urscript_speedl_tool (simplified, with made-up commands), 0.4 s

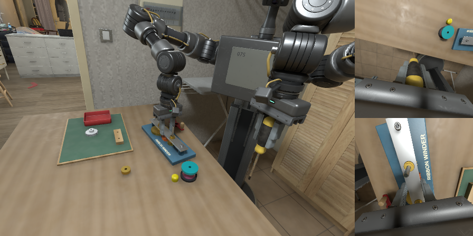R -13 403 635, 0 100 0, -84 0 -54, 35. L 240 238 366, 0 100 0, -41 0 91, 29. Base. Camera 462, 4 47 88, 100 -8 0

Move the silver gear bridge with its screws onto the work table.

right: speedl(in_tool([-0.002, 0.002, -0.015, 0.00, 0.00, 0.00]), a=5)
right: rq_move(196)
left: speedl(in_tool([0.000, 0.000, 0.000, 0.00, 0.00, 0.00]), a=5)
left: rq_move(254)
set_base([0.000, 0.000, 0.000])
